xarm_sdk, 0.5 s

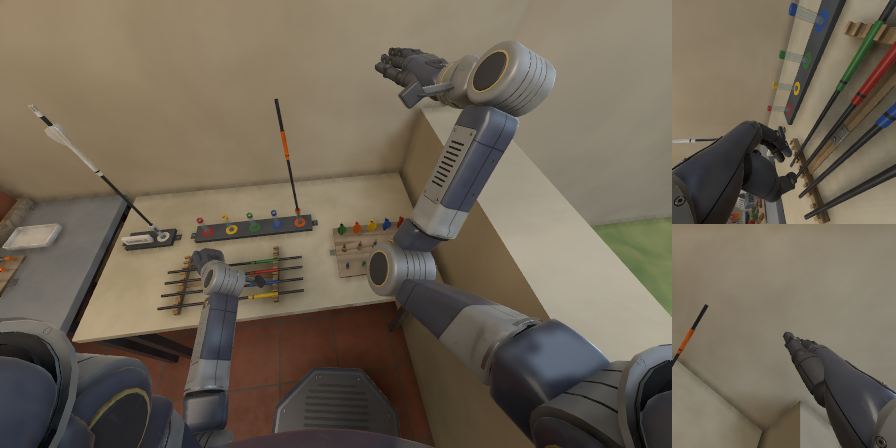R 606 -107 519, 44 16 -88, 83 30 47, 28, tips 55 104 74, 26 141 100, 5 153 102, -18 145 97, -40 123 85. L 409 398 107, -11 63 -77, -97 -23 -4, 22, tips 15 -29 124, 24 -65 125, 7 -66 126, -9 -40 66, -22 -39 60. Base. Camera 107 3 789, 59 2 -81, 4 -100 0
right.set_servo_cartesian([606.0, -107.3, 518.9, 151.9, -0.2, 110.1])
right.set_gripper_position(250)
right.move_thumb(55.3, 103.8, 74.4)
right.move_index(26.2, 140.7, 100.5)
right.move_middle(4.6, 153.3, 102.0)
right.move_ring(-17.5, 145.0, 97.3)
right.move_little(-39.9, 123.1, 85.0)
left.set_servo_cartesian([409.3, 397.9, 106.8, -176.9, 39.4, -75.0])
left.set_gripper_position(191)
left.move_thumb(15.3, -28.9, 123.9)
left.move_index(23.8, -65.4, 125.3)
left.move_middle(6.8, -65.6, 125.6)
left.move_ring(-9.5, -40.1, 65.6)
left.move_little(-21.6, -38.5, 59.5)
base.move(0.0, 0.0, 0.0)

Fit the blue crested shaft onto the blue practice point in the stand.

right.set_servo_cartesian([605.1, -99.7, 516.1, 152.0, -0.2, 110.1])
right.move_index(26.4, 143.4, 96.9)
right.move_middle(4.8, 153.2, 101.9)
right.move_ring(-17.7, 144.7, 97.5)
right.move_little(-40.4, 122.9, 85.0)
left.set_servo_cartesian([389.1, 427.6, 62.3, -179.8, 47.7, -79.6])
left.move_thumb(15.4, -29.5, 123.9)
left.move_index(23.7, -65.5, 125.2)
left.move_middle(6.7, -65.7, 125.6)
left.move_ring(-9.5, -40.1, 65.8)
left.move_little(-21.4, -39.1, 59.0)
